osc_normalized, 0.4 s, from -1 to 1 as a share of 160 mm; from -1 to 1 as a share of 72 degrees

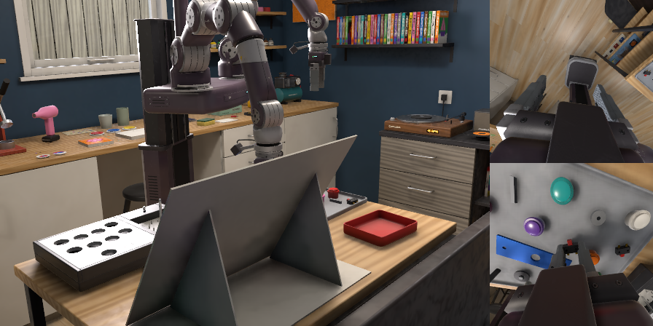R 394 -461 861, 1 -1 -100, 4 -100 1, 27. L 380 190 1087, 0 0 -100, 0 -100 0, 94. Base. Camera 737 -1547 1263, -34 91 -25, 94 34 -3

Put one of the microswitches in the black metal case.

[-0.441, -0.311, 0.296, -0.001, 0.000, -0.119, 0.98, 0.000, 0.000, 0.000, 0.000, 0.000, 0.000, -1.00, 0.000, 0.000, 0.000]
